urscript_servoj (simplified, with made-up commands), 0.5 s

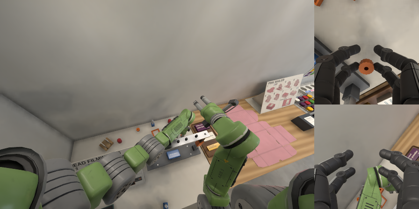R joints -1 -32 50 137 139 117 -89, 458 -199 1254, 87 -1 -50, -32 -77 -55, 45, tips 19 -31 147, 18 30 146, -18 30 146, -18 -30 146. L joints -40 32 15 36 149 100 -11, 489 -150 853, 0 0 -100, 93 -36 0, 22, tips 19 19 147, 18 -19 146, -18 -20 147, -18 20 147. Torso joints 824. Base. Camera 109 3 1666, 63 4 -77, 7 -100 0
right: servoj([-0.0189, -0.5566, 0.8743, 2.3913, 2.4298, 2.0410, -1.5604])
right: rq_move(165)
right: set_thumb([0.019, -0.031, 0.147])
right: set_index([0.018, 0.030, 0.146])
right: set_middle([-0.018, 0.030, 0.146])
right: set_ring([-0.018, -0.030, 0.146])
left: servoj([-0.7048, 0.5556, 0.2680, 0.6222, 2.6061, 1.7390, -0.1997])
left: rq_move(210)
left: set_thumb([0.019, 0.019, 0.147])
left: set_index([0.018, -0.019, 0.146])
left: set_middle([-0.018, -0.020, 0.147])
left: set_ring([-0.018, 0.020, 0.147])
set_torso([0.824])
set_base([0.000, 0.000, 0.0000])

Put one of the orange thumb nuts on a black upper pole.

right: servoj([-0.0184, -0.5571, 0.8742, 2.3921, 2.4303, 2.0410, -1.5606])
right: set_thumb([0.019, -0.030, 0.146])
left: servoj([-0.6317, 0.5004, 0.4990, 0.6776, 2.3639, 2.1283, -0.1785])
left: rq_move(209)
left: set_thumb([0.019, 0.020, 0.147])
left: set_index([0.018, -0.019, 0.147])
left: set_middle([-0.018, -0.015, 0.145])
left: set_ring([-0.018, 0.014, 0.145])
set_base([0.000, 0.000, 0.0001])
